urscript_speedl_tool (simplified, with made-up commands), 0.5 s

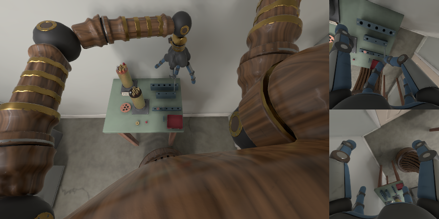R 666 401 283, 0 100 0, -93 0 -37, 195, tips 0 -110 179, 109 0 179, 0 109 179, -109 0 179. L 63 575 501, 0 100 0, 46 0 89, 7, tips 0 13 178, 128 0 172, 0 -14 179, -115 0 177. Base. Camera 828, 0 91 42, 100 0 0

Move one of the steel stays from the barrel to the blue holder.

right: speedl(in_tool([0.000, 0.000, 0.000, 0.00, 0.00, 0.00]), a=5)
right: rq_move(0)
right: set_thumb([0.000, 0.000, 0.000])
right: set_index([0.000, 0.000, 0.000])
right: set_middle([0.000, 0.000, 0.000])
right: set_ring([0.000, 0.000, 0.000])
left: speedl(in_tool([0.003, 0.002, 0.014, 0.00, 0.00, 0.00]), a=5)
left: rq_move(255)
left: set_thumb([0.000, 0.000, 0.000])
left: set_index([0.000, 0.000, 0.000])
left: set_middle([0.000, 0.000, 0.000])
left: set_ring([0.000, 0.000, 0.000])
set_base([0.000, 0.000, 0.000])
